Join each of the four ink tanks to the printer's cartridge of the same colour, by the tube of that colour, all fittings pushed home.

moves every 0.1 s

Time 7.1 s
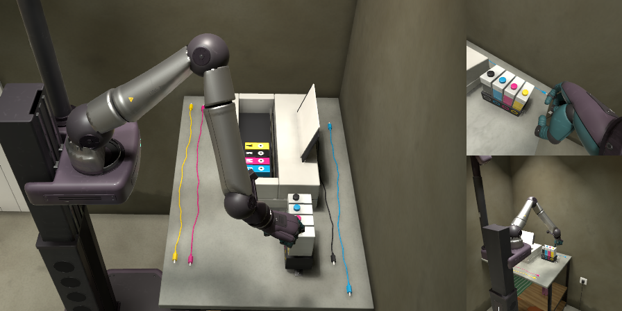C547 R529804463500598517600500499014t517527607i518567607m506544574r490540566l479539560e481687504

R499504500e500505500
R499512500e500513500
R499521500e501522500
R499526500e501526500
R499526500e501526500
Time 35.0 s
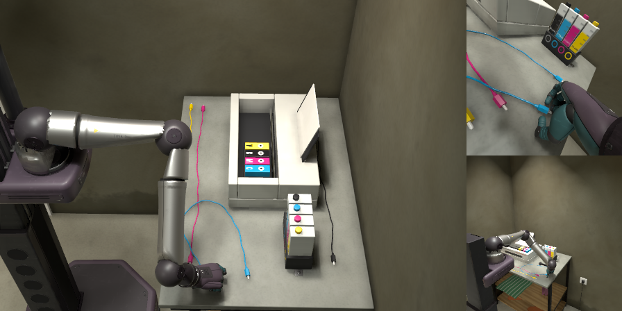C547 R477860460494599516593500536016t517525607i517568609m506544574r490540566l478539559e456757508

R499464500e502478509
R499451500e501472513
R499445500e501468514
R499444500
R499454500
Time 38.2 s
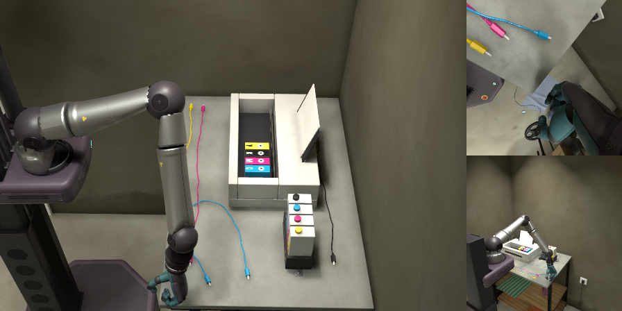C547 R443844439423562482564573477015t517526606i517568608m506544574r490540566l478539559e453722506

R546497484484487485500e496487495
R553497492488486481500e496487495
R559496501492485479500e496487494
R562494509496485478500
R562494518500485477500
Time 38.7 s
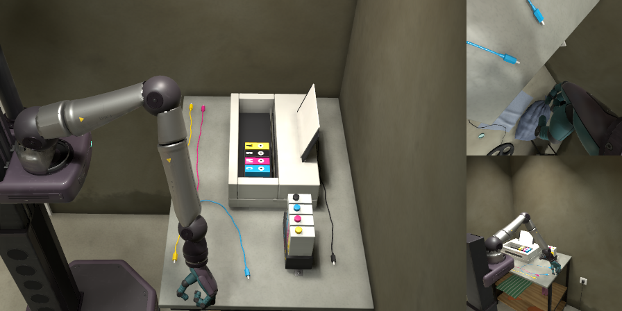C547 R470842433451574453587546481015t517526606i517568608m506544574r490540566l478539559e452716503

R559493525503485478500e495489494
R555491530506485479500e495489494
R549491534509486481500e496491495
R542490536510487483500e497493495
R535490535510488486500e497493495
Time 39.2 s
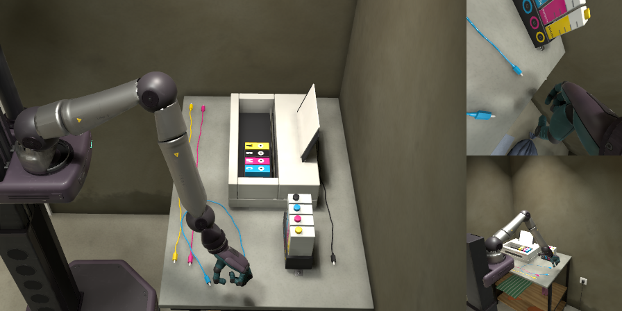C547 R496839447487588454598517505015t517526606i517568608m506544574r490540566l478539559e450711501

R529490533510490488500e497494495
R523491529509492491500e497494495
R516493524507493493500e498496496
R510494517505495495500e499498497
R505496509504497497500e499499498
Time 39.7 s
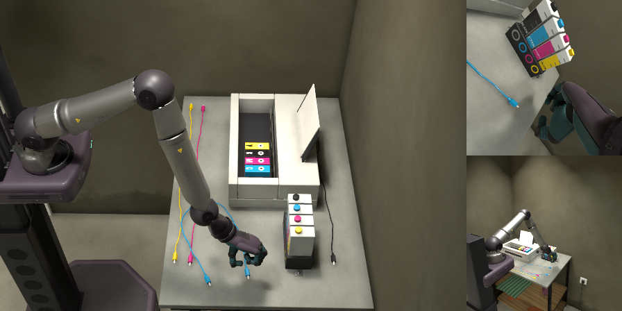C547 R507836459504593464598503518015t517526606i517568608m506544574r490540566l478539559e449709500

R502498504e500500498
Re500501498
hold
hold
hold
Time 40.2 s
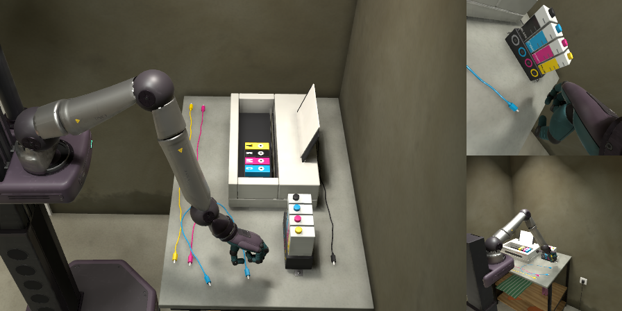C547 R508836461506594467598500520015t517526606i517568608m506544574r490540566l478539559e448709500

R499505500
R499512499
R499522499
R499527499
R498526500499500499500
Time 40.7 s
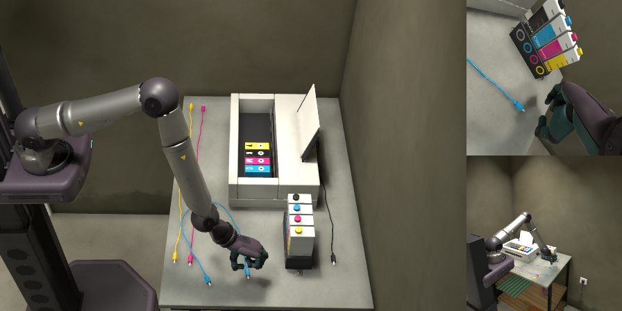C547 R508844461506594467598500520015t517526606i517568608m506544574r490540566l478539559e451715500

R499519500
R499511500
R499505500
hold
hold
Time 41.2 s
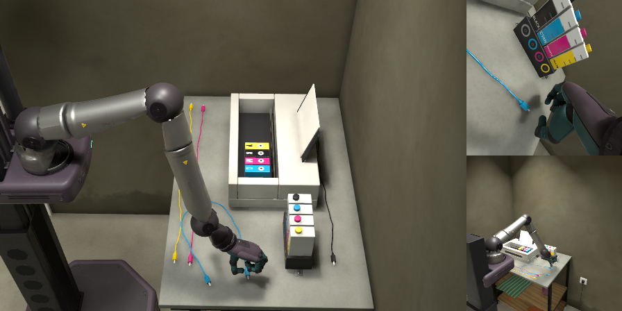C547 R508848461507594466598500520015t517526606i517568608m506544574r490540566l478539559e453720502

hold
R499503502497500500500
R498507505494500499500
R497513510487501498500
R496518513481501496500
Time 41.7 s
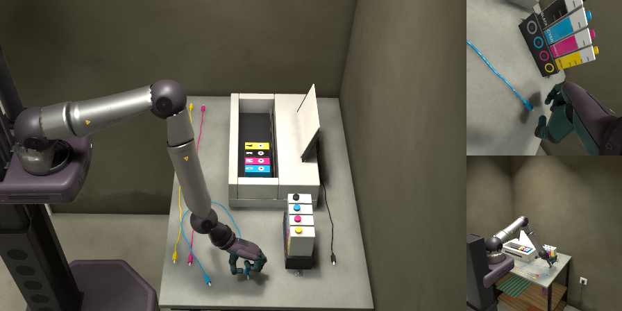C547 R507851463508590457598500519015t517526606i517568608m506544574r490540566l478539559e454725511

R496521513480501496500
R497520511482501496500
R498517506488500497500
R499514503493500498500
R499509500
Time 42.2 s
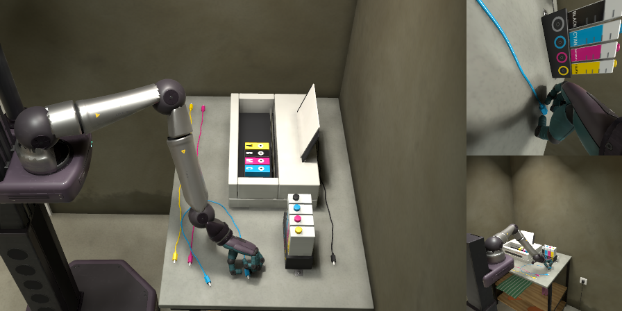C547 R507859466511579440598500518015t517526606i517568608m506544574r490540566l478539559e451746537

R499505500
R499502500
hold
hold
Rt501504500i501495500
hold
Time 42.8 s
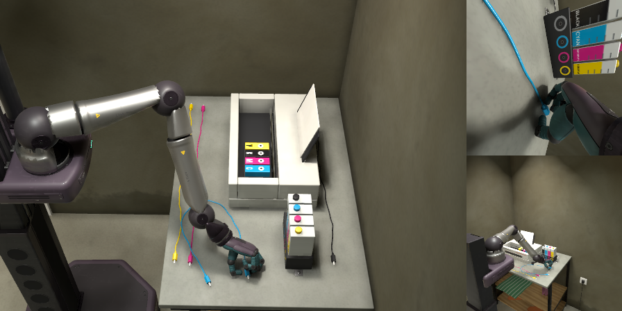C547 R507860466512579439598500518012t517528606i517566607m506544574r490540566l478539559e450749539

hold
Rt500502500i500495500
Rt500502500
Rt500498500i500495500
Rt500496500i500495500
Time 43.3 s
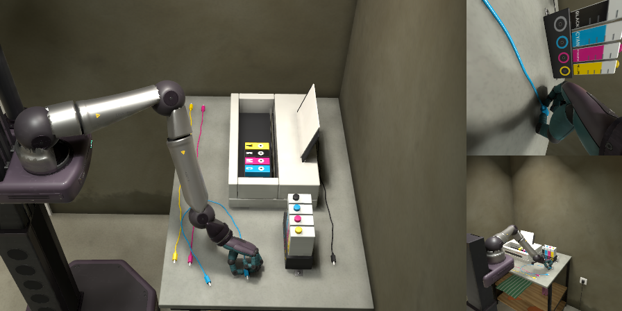C547 R507860466512579439598500518007t517530606i518560607m506544574r490540566l478539559e450748539

hold
Ri501496500
Ri500496500
Ri500496500
Ri500496500
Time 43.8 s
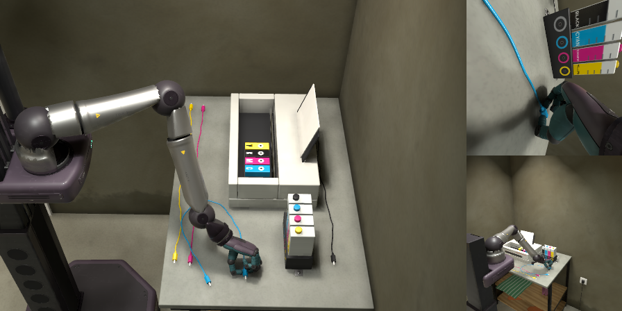C547 R507860466512579439598500518008t517527606i519555607m507544574r490540566l478539559e450748539

Ri500496500
Rt500502500i500499500m500500499
Rt500505499i500498499m500500498r500500498l501500499
Rt501507498i501496497m500500497r500500497l501500497
Rm500500497
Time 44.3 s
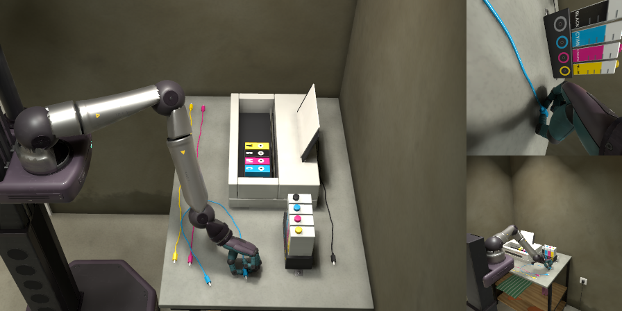C547 R507860466512579439598500518005t517530607i519555607m507544573r490540564l479539558e450748539

Rm500500497r500500497
Rt500502498m500500497r500500497l501501498
Rm500500497l501501498
Rm500500497r500500497l500501498
hold
R499500499t501508496i502489494m500500497r500501498l500500498
R499499499t502516491i504483488r500501498l500501498
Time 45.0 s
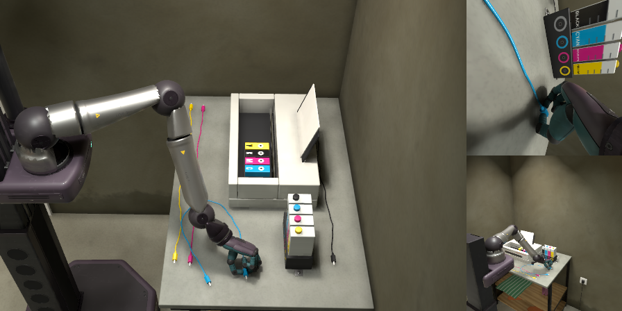C547 R507860466511579439598500518004t517531606i519556607m507544567r490540559l479540554e450748538

R499496499t502519489i504480486m500500497
R500493499t502519488i504477485m500501498r500501498
R500486500500499500500i505478486m500501498l500501499
R499479501500498500500t500515490i503482489m500501498r499501498l500501498
R498476505501493500500t500510493i503486492m500501498
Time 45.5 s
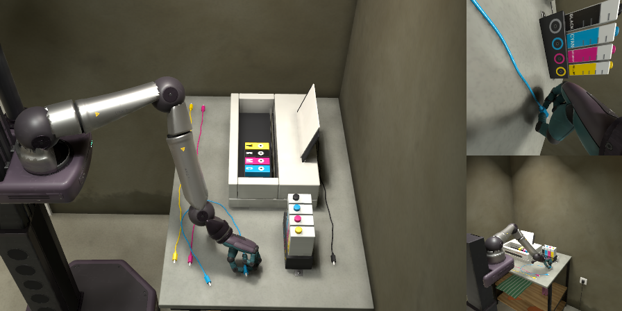C547 R507856466512579439598500519003t519532608i519555608m507545563r490542557l478542551e450744538

R497477510501486501500t499509494i502488493r499501499
R496483516501478501500
R495492522502470501500t499511492i503485491m500499501r500501500
R494499526503465502500t500513491i502483489
R495502528503462502500t501516489i503482487l500500501e506501482
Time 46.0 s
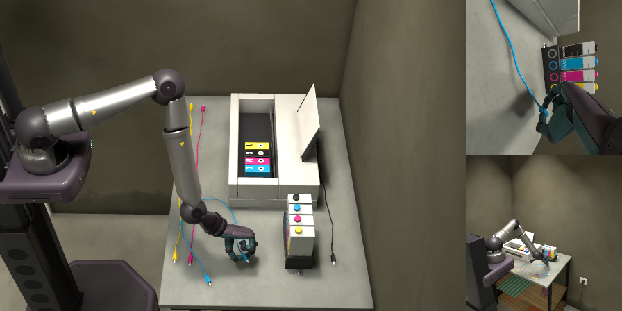C547 R506849475531580448585501552003t518532608i519555609m507545562r490543556l478542550e452734532

R495503528503461502500t501518487i504480485
R495504528503461502500t502520486i505478483
R495503528503461503500t502521485
R495503528502461503500
R496503526502463503500
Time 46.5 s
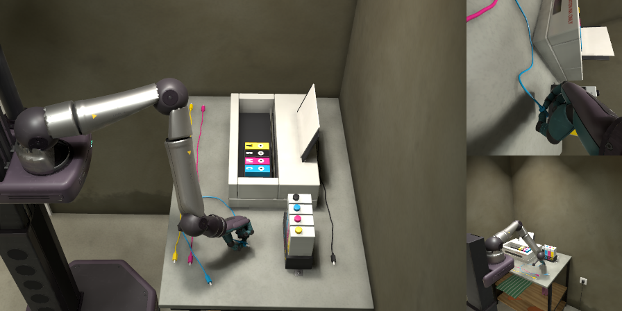C547 R506851487550582473546501589002t519532608i519555609m507545563r490543556l478542551e454737526

R497503524502466502500e502517497
R498503518501473502500
R498502513501481502500
R499501507501489501500
Rt500519486i505479484
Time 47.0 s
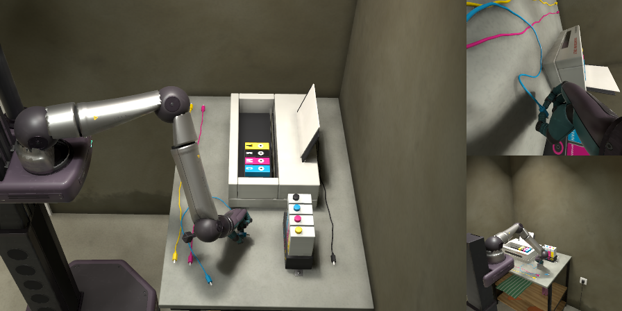C547 R505852498554584498503500600002t519533608i519555609m507545563r490543556l478542551e454743525

R499499501500498500500t499514489i504482488m500501499r500501499l500500499
R499499500t498510492i503486491r500501498
Rt498508493i502487492r500501499
Ri503487492l501500500
Rr500500501
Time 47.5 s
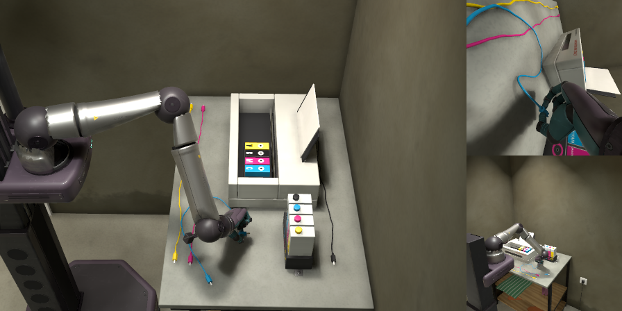C547 R505852498554584499501500600003t517533608i520555609m507546562r490544555l477542550e454743525

hold
hold
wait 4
R505499500
R512499500500499499500
R525499501500499498500
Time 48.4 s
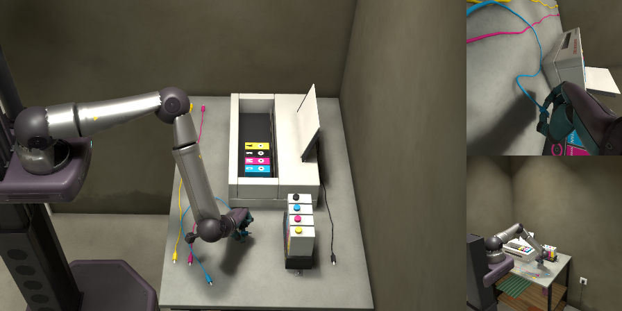C547 R507852498554584499501500600003t517533608i518555609m507546562r490544556l478542550e454743525

R536499501500499497500
R542499501500499497500
R542499501500499497500t500509493i503486491m500499501
R536500501t501512492i504484490
R528501500t501514490i504482488
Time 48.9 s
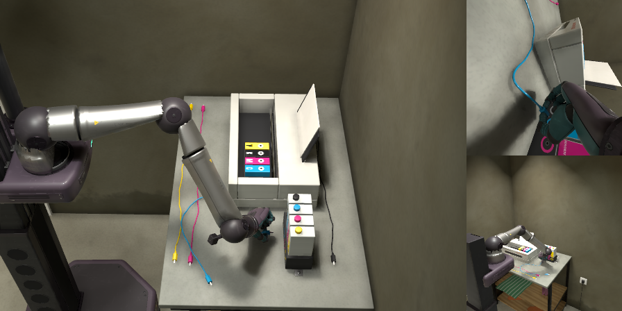C547 R524852499557582500499500600003t517533608i519555609m507545562r490544556l478542550e456748520

R518500500t501516489i504480486
R510500500
R505499499t500511492i503484490m500501499r500500499
R503499499t500508494i502487492
R502499500
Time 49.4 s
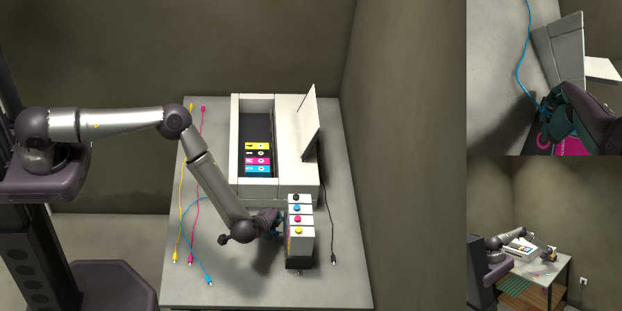C547 R530852499557582500499500600003t517533608i519555609m507546562r490544555l478542550e456751517

R502500500
R501500501
R501499501
R500498500
R501497499
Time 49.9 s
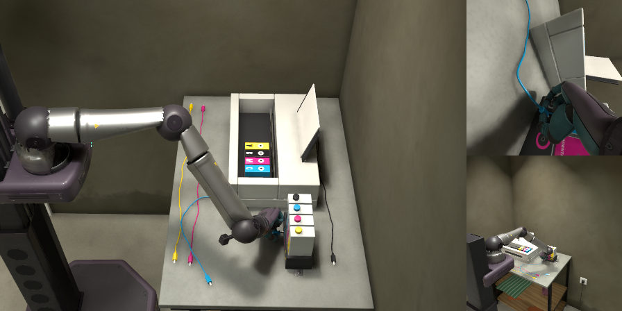C547 R531852499557582500499500600003t517533608i520555609m507546562r490544555l478542550e456751517

R501498498
hold
R500500499
R500500500
hold
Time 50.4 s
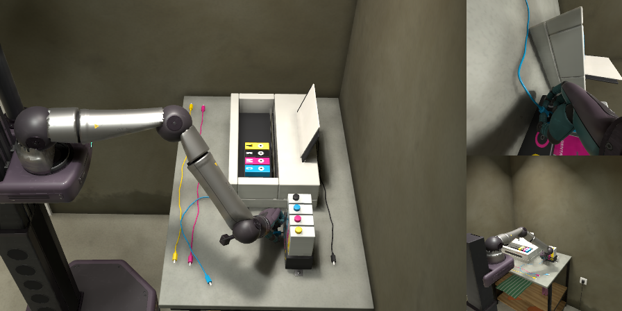C547 R532852499557582500499500600003t517533608i520555609m507546562r490544555l478542550e456751516

hold
R500499500
R501498500
R502497500
R502496500t501511492i502485491m500499501r500500501
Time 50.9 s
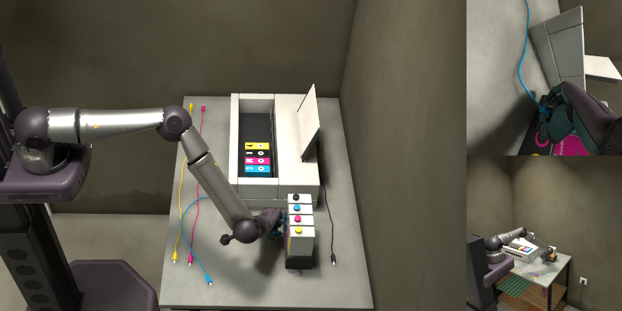C547 R532852499557582500499500600003t518532608i520555609m507546562r490544555l478542550e456751516

R502496500t501513491i503483489
Rt501515489i503481487
Rt501518487i505479485
Rt500520486i505478484
Rt500521485i505477483
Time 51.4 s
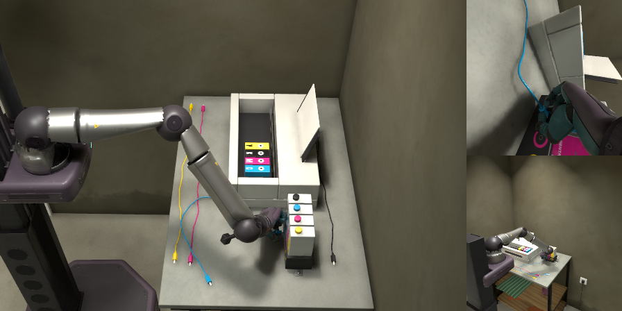C547 R532852499557582500499500600003t519532608i519555609m507545563r490544556l478542550e456751516

hold
hold
R499497499t499517488i504481487
R498497499500500499500t498512491i503484491r500500499
R498497499500500496500t498509493i502487493
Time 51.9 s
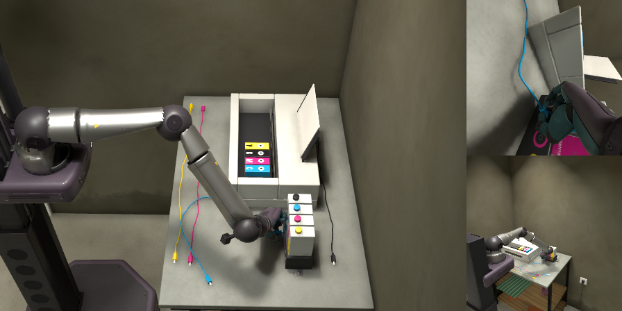C547 R532852499557582500499500600002t519533608i519555609m507545563r490544556l478542550e456751516

R498498499500501492500t498507494i502489494
R498498500500501490500t498505494i502490494
R498499500500501489500t497504495i500491495
R499499500500501488500i499492496
R499499501500501489500t497503496i498493497
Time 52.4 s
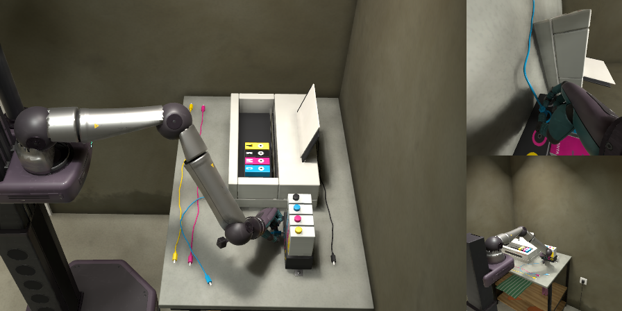C547 R532851499568573499501500600004t519532608i519556609m507545563r490543555l478542550e456750517

R499498499500501492500t498503496i501493496
hold
R500498499
Rr500500501l500499501
Rt498503497i501493497m500500501
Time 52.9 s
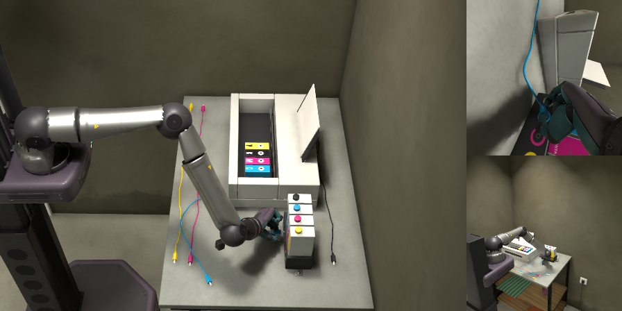C547 R532851499573568499501500600004t518531607i519555608m507545563r490543555l478542550e456750517

Rt498504497i502491496r500499501
Rt499511494i503486492m500500502r500499502l501499502
R501500499t501519488i505479485
R502499499t501523485i505476481r499500500l501500501
R503499498m500500499l500501499
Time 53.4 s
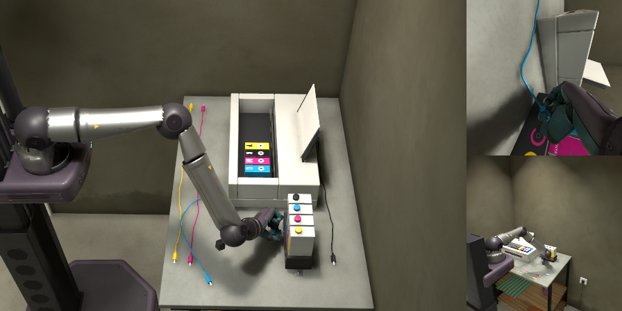C547 R532851499573568499501500600002t518533607i519555608m507545565r490542558l479541553e456750517

R504498496t501523484i506474480r500501498
R505497495
R506498496
R506499497
R506501500t501520487i506474480m500500499
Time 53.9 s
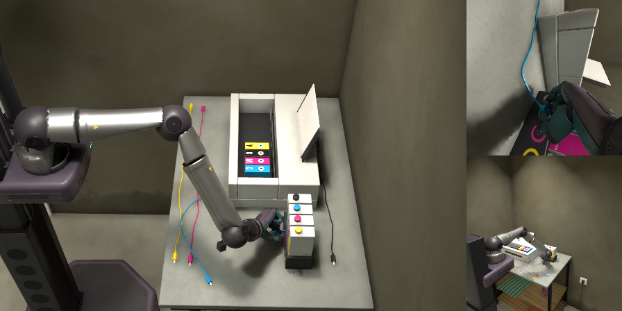C547 R533851498573568499501500600000t518535605i519556609m507545563r490543556l478542551e456751516

R506500502
R506498503
R506496503
R507495502
R507494500i506474479
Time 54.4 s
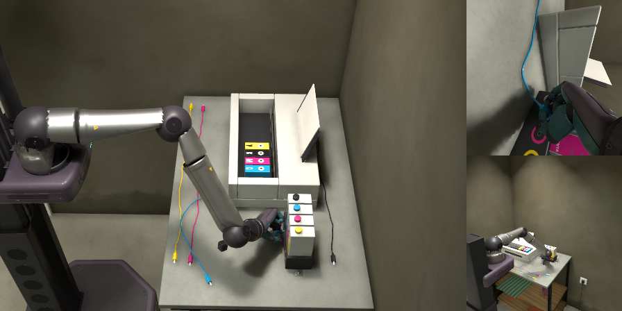C547 R534851498573568499501500600000t520535605i518556609m507545563r490543556l478542551e456751516

R507494498
R505496496
R504498496t499519489
R502501497
R502503499
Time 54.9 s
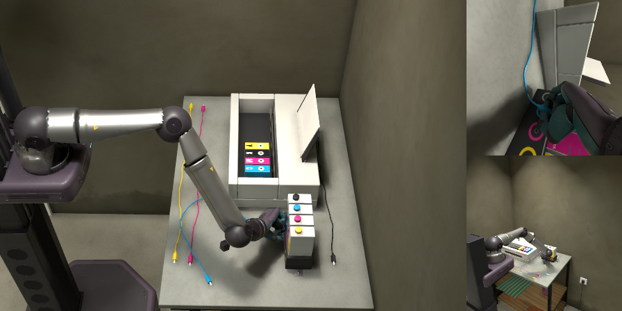C547 R536850498573568499501500600000t518536604i519556609m507545563r490543556l478542551e456751515

R503503501t500518490i506473478
R503502501
R502499501
hold
hold
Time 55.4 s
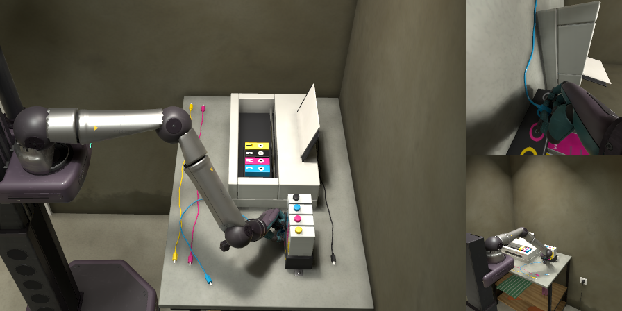C547 R536850498573568499501500600000t518536604i519556609m507545563r490543556l478542551e456751515

hold
R501499500t500517491i506473477
R500499500
R497499500t500516492i506474478
R493499500
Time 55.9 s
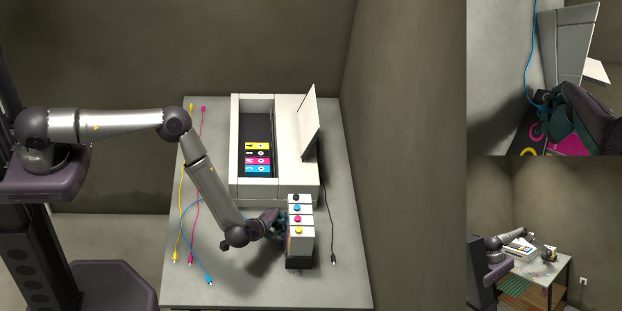C547 R535850498573568499501500600000t517535604i519556609m507545563r490543556l478542551e456751515

R488499500e500500506
R484499500
R479496498t502513494i505477482m500501500l500500499
R475494495500502501500t502509497i504481486m500501498r499501498l500501499
R471494486501508502500t502505498i503485489m500501499
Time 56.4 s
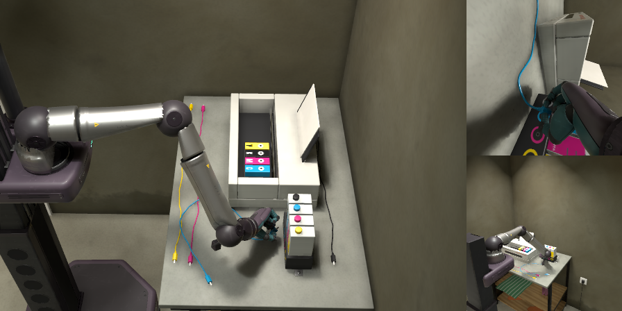C547 R529850498573568499502500600001t514534606i519554609m507545562r490543556l478542551e456748519

R469495476501515504500i503485488r500500499
R470498462502524506500t503510494i504483487m500500501
R472500451502530508500t503509495i503485489
R474502442503534509500
R475503440504535509500t503511494i504484489r500500501l501499501
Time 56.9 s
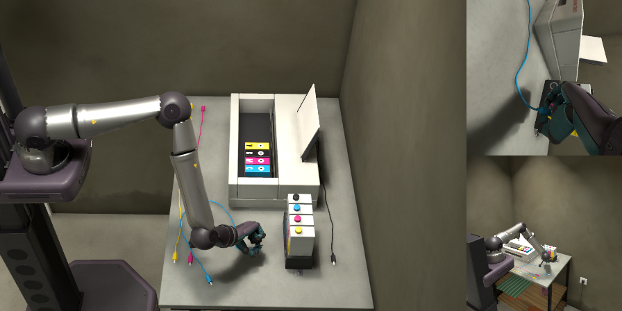C547 R515849479561575475538499593002t515532608i519553608m507546562r490544555l478543550e456740517

R478506446504533508500t502510494e501493486
R482508454504528506500i503485489e501499488
R487512468502519504500t503512493i504483488e501505490
R491515479501512503500t503515491i504482486e501509491
R495517490t503510494i503485489r499500499l500500499
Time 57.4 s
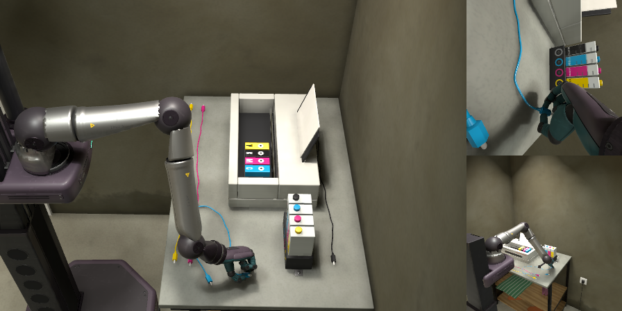C547 R507854460541582460570500571002t515532608i519553608m507546562r490543556l478542551e456740511

R498515496t503508495i503486491
R499511498
R499508499
hold
hold
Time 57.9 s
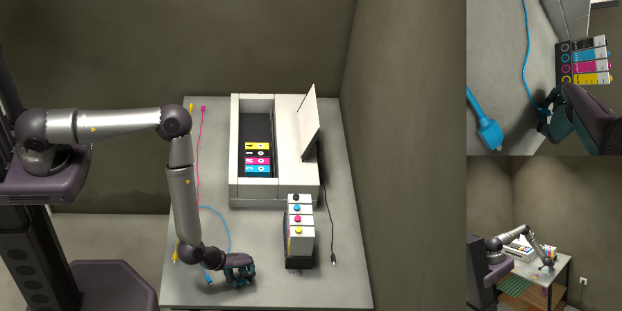C547 R507859458540582459571500570003t516532608i519554608m507546562r489543555l478542550e457744509

hold
Rt501507496i502489493l500500501
Rt501502499i501496498l500500501
Rt500499500i500501500l501500500
Rt500496501i499503500l500500499
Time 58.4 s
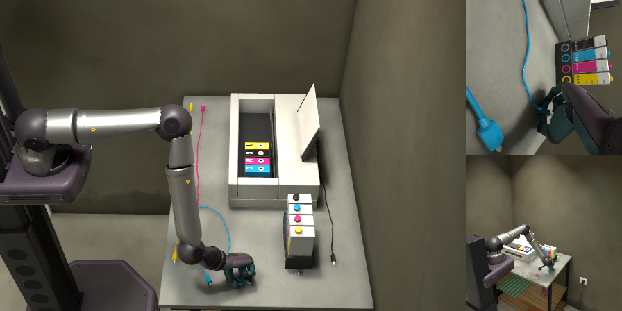C547 R507859459540582459571500570004t516532608i519555609m507546562r489543555l478542551e457744509

Rt500494500i499504499
Rt500490499i498514498m500499505r500498504l501498504
Rt500494499i498512499m500499506r500499503l501499503
Rt501500498i499508500m500498508r501498507l501498506
Ri500501501m499499507r500499503l501499503
